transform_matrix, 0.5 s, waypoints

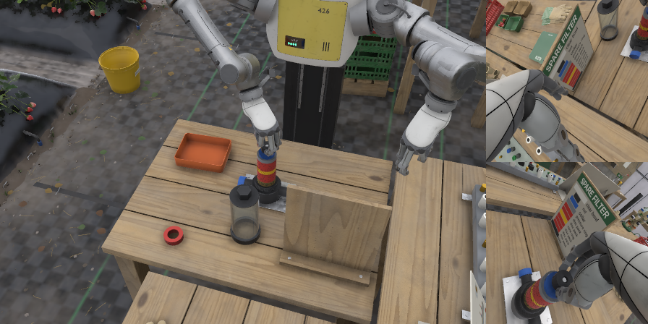R 551 -28 222, 1 -2 -100, 71 71 -1, 23, tips 15 31 134, 27 71 135, 6 69 135, -11 47 60. L 591 363 350, -33 22 -92, -80 44 40, 104, tips 9 10 133, 26 -112 135, 6 -113 135, -11 -43 72. Base. Camera 1483 215 1186, -65 -22 -73, -30 95 -2
right matrix: -0.708 0.706 0.007 0.551 0.706 0.708 -0.016 -0.028 -0.016 -0.006 -1.000 0.222; gripper: 0.023; thumb: 0.015 0.031 0.134; index: 0.027 0.071 0.135; middle: 0.006 0.069 0.135; ring: -0.011 0.047 0.060
left matrix: -0.493 -0.804 -0.333 0.591 -0.870 0.444 0.215 0.363 -0.025 0.396 -0.918 0.350; gripper: 0.104; thumb: 0.009 0.010 0.133; index: 0.026 -0.112 0.135; middle: 0.006 -0.113 0.135; ring: -0.011 -0.043 0.072
base: 0.000 0.000 0.000

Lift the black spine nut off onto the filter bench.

right matrix: -0.695 0.719 0.004 0.551 0.719 0.695 -0.001 -0.026 -0.003 0.002 -1.000 0.235; gripper: 0.009; thumb: 0.015 0.056 0.126; index: 0.023 0.058 0.131; middle: 0.006 0.061 0.131
left matrix: -0.447 -0.823 -0.351 0.590 -0.894 0.400 0.201 0.354 -0.025 0.404 -0.914 0.348; gripper: 0.095; thumb: 0.010 0.003 0.134; index: 0.026 -0.106 0.136; middle: 0.006 -0.108 0.135
